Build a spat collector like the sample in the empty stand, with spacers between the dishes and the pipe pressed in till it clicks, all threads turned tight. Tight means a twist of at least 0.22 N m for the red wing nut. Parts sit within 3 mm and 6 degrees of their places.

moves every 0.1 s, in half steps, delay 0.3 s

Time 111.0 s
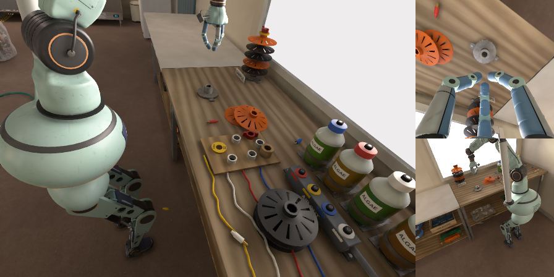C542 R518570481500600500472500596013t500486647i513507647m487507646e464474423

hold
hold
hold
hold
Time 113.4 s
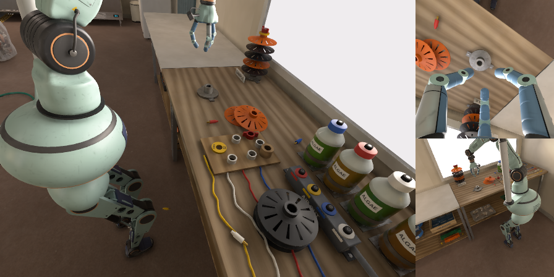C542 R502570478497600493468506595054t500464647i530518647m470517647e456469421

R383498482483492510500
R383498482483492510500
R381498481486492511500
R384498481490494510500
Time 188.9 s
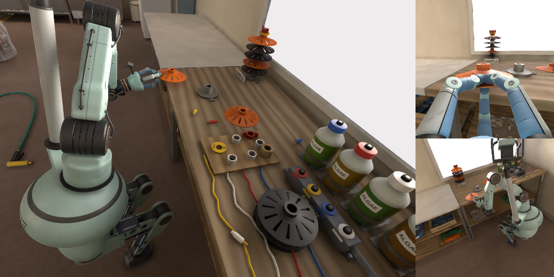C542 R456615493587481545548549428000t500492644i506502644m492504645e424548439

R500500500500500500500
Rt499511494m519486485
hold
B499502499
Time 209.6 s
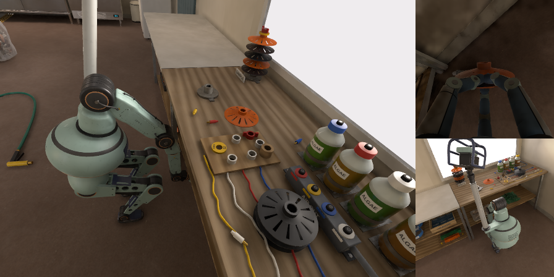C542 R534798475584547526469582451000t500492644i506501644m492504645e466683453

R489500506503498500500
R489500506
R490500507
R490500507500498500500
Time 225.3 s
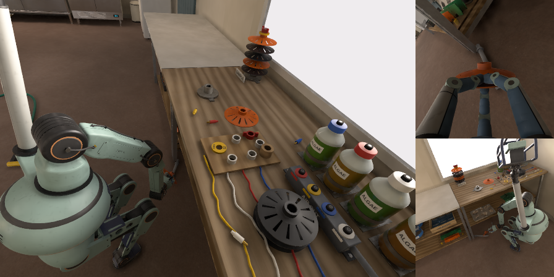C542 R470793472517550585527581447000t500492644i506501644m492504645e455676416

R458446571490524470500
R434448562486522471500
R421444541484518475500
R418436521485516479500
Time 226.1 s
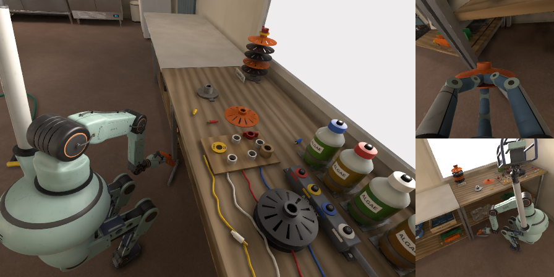C542 R451766491555546570536562430000t500492644i506501644m492504645e426652450

R443412483490506483500
R449410488493504483500
R455406493494502485500
R459402495495500486500
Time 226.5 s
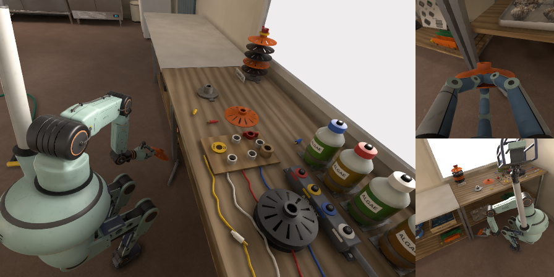C542 R437748487565545561539550422000t500492644i506501644m492504645e410635458

R463400497496500488500
R467400499496500488500
R472400499499498488500
R473398497502498489500
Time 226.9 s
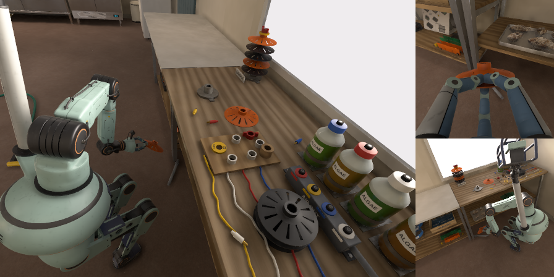C542 R427726486569542559543543420000t500492644i506501644m492504645e399616461

R478398497503500490500
R482396496506502491500
R486398495507502492500
R491398494508502491500
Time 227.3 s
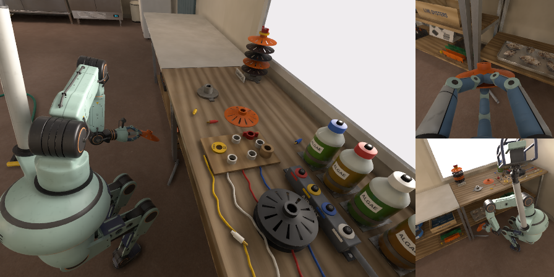C542 R422704485571536560547539421000t500492644i506501644m492504645e392597458

R497396492512504489500
R500398493516506488500
R502396493519506486500
R506396491521506482500
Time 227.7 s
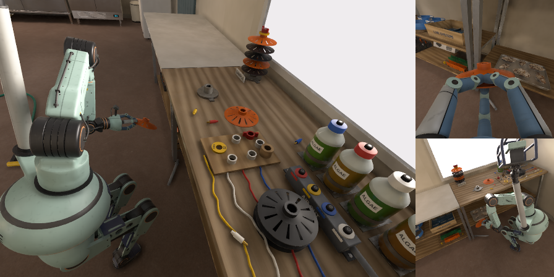C542 R420680483574528561549541423000t500492644i506501644m492504645e390578453

R504398489522506479500
R503400488522504479500
R504398485523504481500
R505398486524506482500
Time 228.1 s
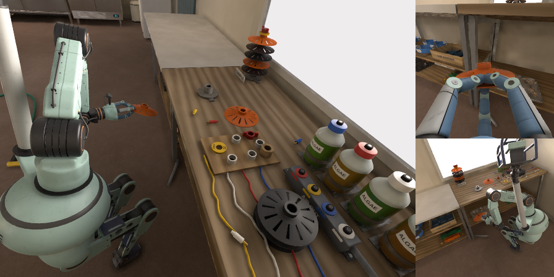C542 R421657481579510561551546427000t500492644i506501644m492504645e389567447

R509398488523508488500
R517400493522508493500
R534404502516508498500
R553412511507506500500
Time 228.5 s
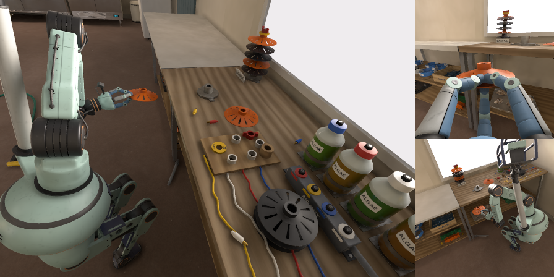C542 R422634478581491558554551433000t500492644i506501644m492504645e391556440

R571432515500506497500
R581454522495506496500
R586484536496504498500
R584510547500504500500
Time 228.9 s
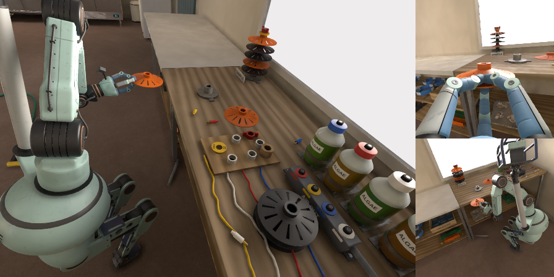C542 R433615479584486553551555434000t500492644i506501644m492504645e403542429

R576526549
R564530542500502500500
R543526528
R523520515499500498500
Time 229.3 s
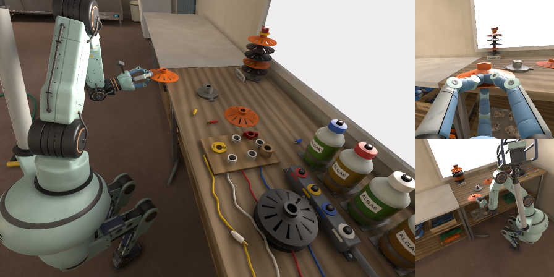C542 R451615488586486550549554431000t500492644i506501644m492504645e414543429

R510512507
hold
hold
hold
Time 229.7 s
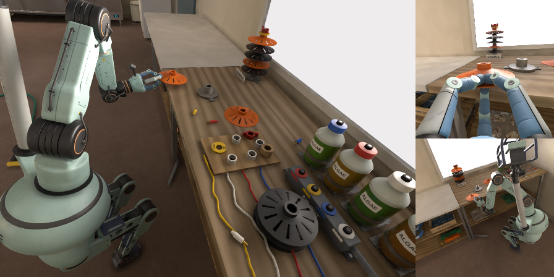C542 R458619492586486549549553431000t500492644i506501644m492504645e417547433

hold
R497508500503500498500
R497516500505500494500
R500520500506498491500
R502518499509498488500
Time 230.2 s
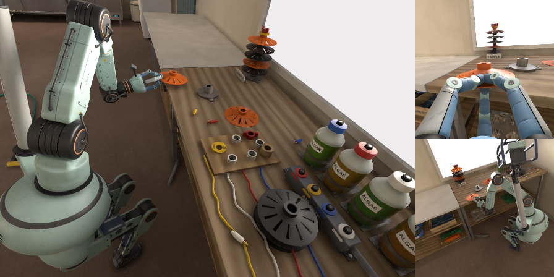C542 R458619492586486549549553431000t500492644i506501644m492504645e417548434

R500518500508498491500
R500520500507498492500
R499518498504498495500
R500516500t500513492i482492487m519488486
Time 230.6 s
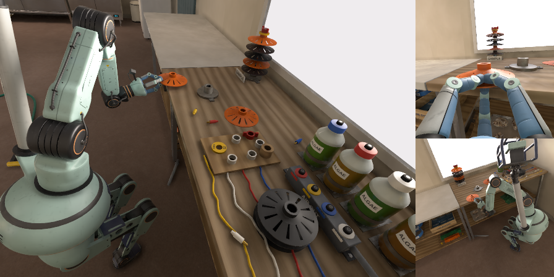C542 R458623492584477549553553434000t500492644i506501644m492504645e418555440

R500508500t500505497i493497496m507496496
Rt500499500i501500500m499500500
Rt500497500i503502500m497501500
Rt500495500i504503500m496502500
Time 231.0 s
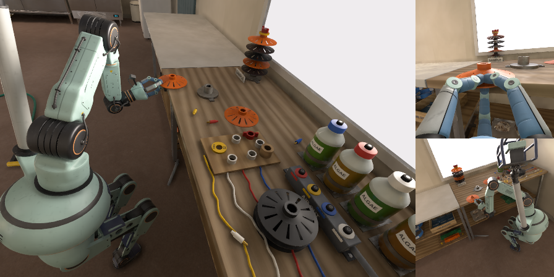C542 R458626492583474550555553436000t500492644i506501644m492504645e418559443

Rt500489501i512508501m489507500
Rt500489502i512509502m488507501
Rt500491501m492505501
hold
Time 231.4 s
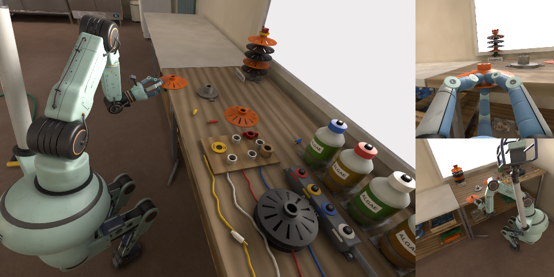C542 R458626492583474550555553436008t500487645i509503644m488506645e418559443

Rt500498500i502502500
Ri501501500
hold
Rt500499500
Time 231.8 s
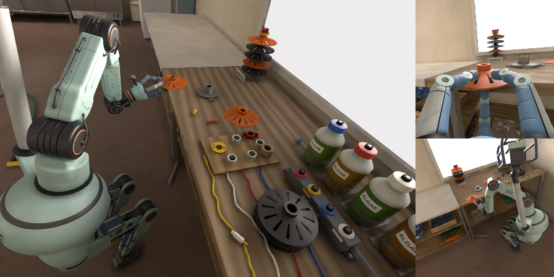C542 R458626492583474550555553436031t500476646i520511646m479512646e418559443

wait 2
R491498492502502499500i501501500
R480496483503502500500
R459500468
R441510461497500500500
R430536482487494502500
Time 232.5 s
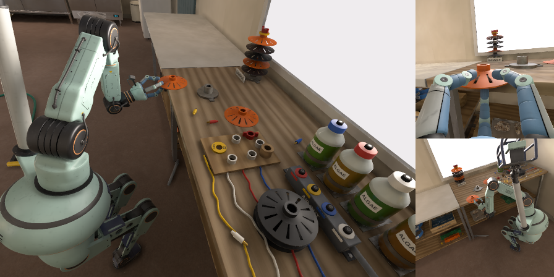C542 R456626490583473549555554436033t500475646i521512646m479512646e417559443

R430564507475488506500t500493500i506504500m494504500
R442586516463488507500t500487500i511507500m488507500
R453598514455488506500
R457604509449486505500
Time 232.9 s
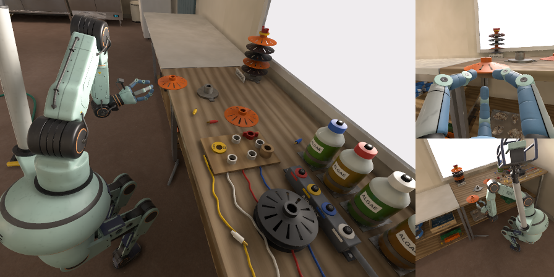C542 R441634487581481555557549434036t500474646i523513646m478513646e407562446

R460604503448486504500
R464604495448486501500
R466604491446484498500
R469606485442482493500
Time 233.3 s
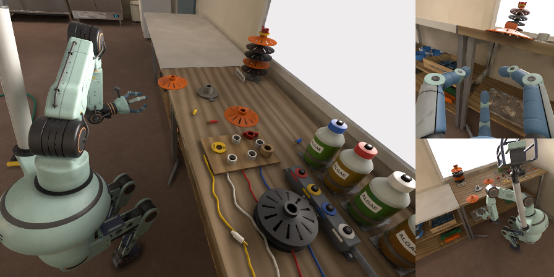C542 R431657489576505565562525426059t500463646i532519646m467519646e400569450

R477606482443480487500
R481608481441476484500
R485608483439474481500
R491608484439470478500
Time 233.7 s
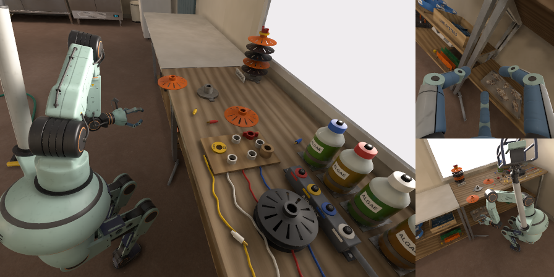C542 R424681486568529567572489432060t500462646i533519646m467519646e397579454

R499612488439466475500
R505610494440462472500
R513610498440458470500
R522610499441454467500
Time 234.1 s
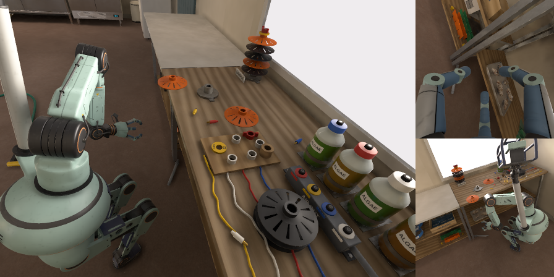C542 R422707483560549563579451463060t500462646i533519646m467519646e399592458

R527610500441450467500
R529608496442446468500
R530608490442442468500
R527604480440436470500
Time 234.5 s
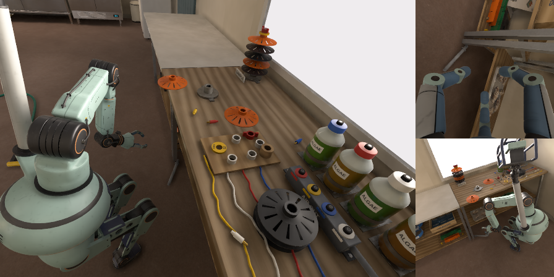C542 R426731483554563557567427517060t500462646i533519646m467519646e407608461

R520602470440432472500
R519594466442430476500
R520588463446428478500
R523582461450424480500
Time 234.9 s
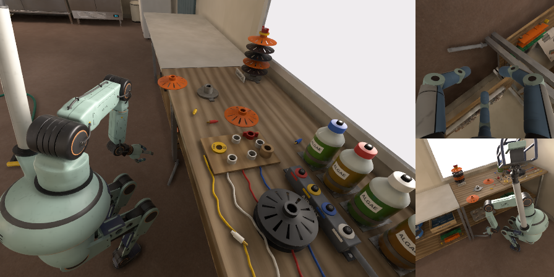C542 R432755478544576549528437573060t500462646i533519646m467519646e418624459

R526578458451422481500
R533576453454420482500
R538576447455418483500
R546574441458418487500
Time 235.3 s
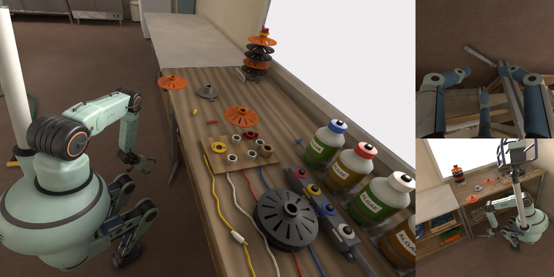C542 R436774469532587538471471591060t500462646i533519646m467519646e429635455

R554570438462418489500
R557566433466424491500
R560562430470434493500
R568556427474444495500
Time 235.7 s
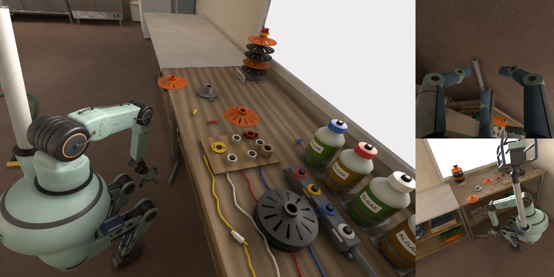C542 R446791456521594526420501560060t500462646i533519646m467519646e442647446

R574548428478452497500
R577542426480460497500
R574536428483466497500
R566532431486470498500
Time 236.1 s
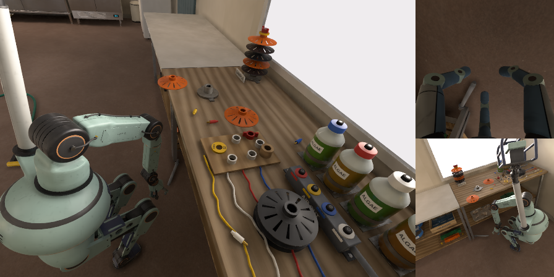C542 R461804440515598514402513518060t500462646i533519646m467519646e455657433

R555524440489476498500
R540516456492484499500
R523508473494490499500
R510504487
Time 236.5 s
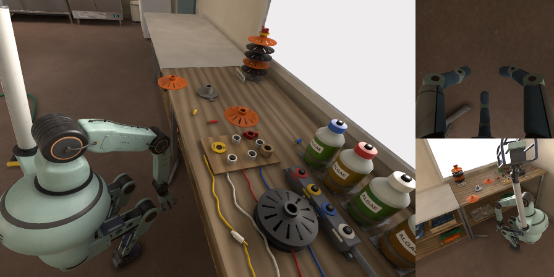C542 R475811425513599507401514493060t500462646i533519646m467519646e464663420

hold
hold
hold
B500501500
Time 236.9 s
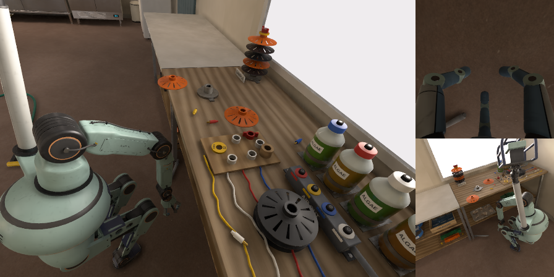C542 R478812421513599505402514488060t500462646i533519646m467519646e466664417

B502503499
B503506497
B505510495
B507513494
B509516492
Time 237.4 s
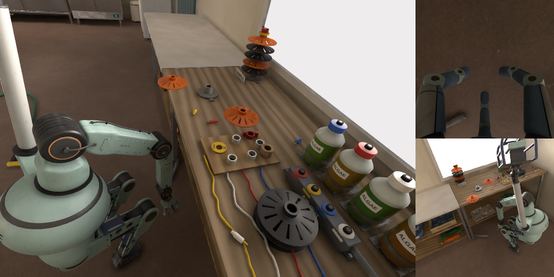C542 R478812422514599505402514489060t500462646i533519646m467519646e465664419

B510520491
B511522490
B513525489
B514528487
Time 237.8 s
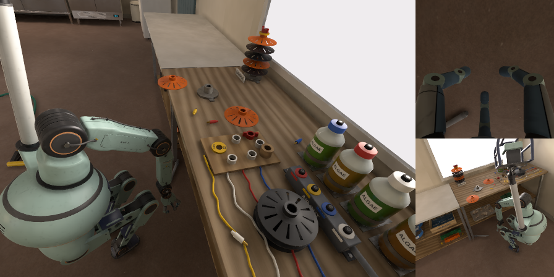C542 R477812427514599505401514491060t500462646i533519646m467519646e464664425

B515530486
B516531485
B517533484
B518535484
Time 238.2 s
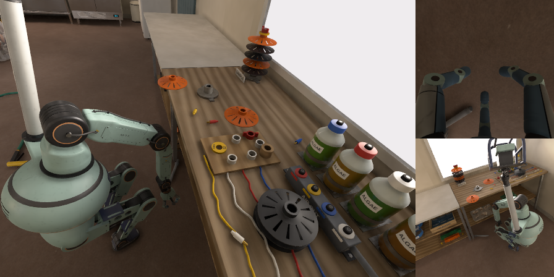C542 R474812437514599505401514495060t500462646i533519646m467519646e461664435

B519536483
B520537483
B520538482
B520538482
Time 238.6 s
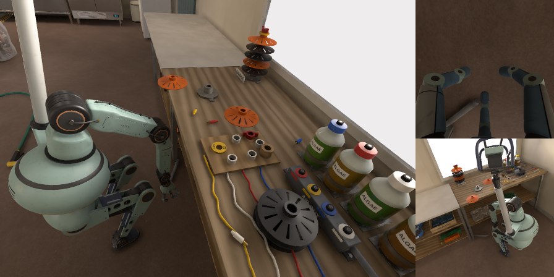C542 R472812449514599504401514499060t500462646i533519646m467519646e459664449

B520538482
B519538483
B519537483
B519537483
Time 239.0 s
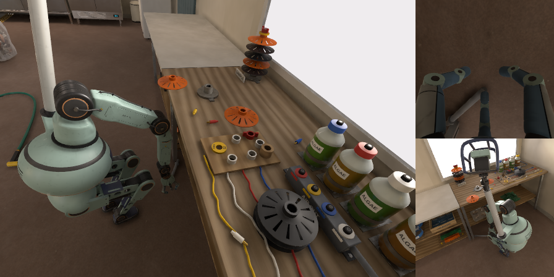C542 R471812464514599503401514505060t500462646i533519646m467519646e457664464

B519535483
B518534484
B517532485
B516531486
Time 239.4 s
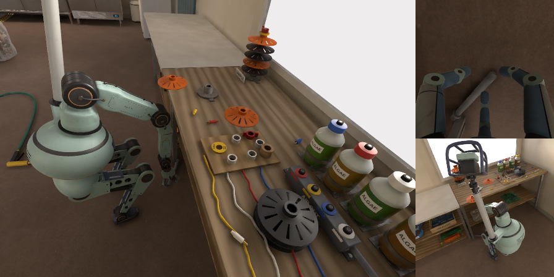C542 R469812478514599502402514510060t500462646i533519646m467519646e456664479

B514528487
B513526487
B512523489
B511521490
